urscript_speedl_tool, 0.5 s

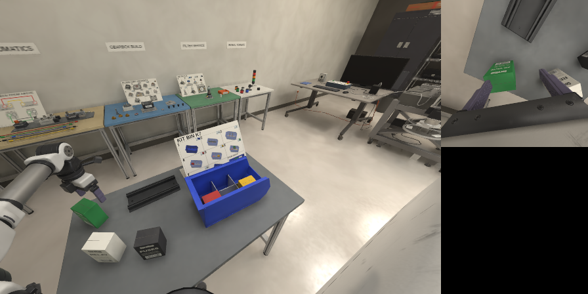R -528 517 369, 1 100 0, 96 -1 -27, 100. Base. Head -28 36. Camera 686, 0 59 81, 100 0 0

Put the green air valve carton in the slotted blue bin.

speedl(in_tool([-0.034, -0.070, 0.009, 0.00, 0.01, 0.09]), a=5)
rq_move(22)
set_base([0.000, 0.000, 0.000])
set_head([0.00, 0.00])
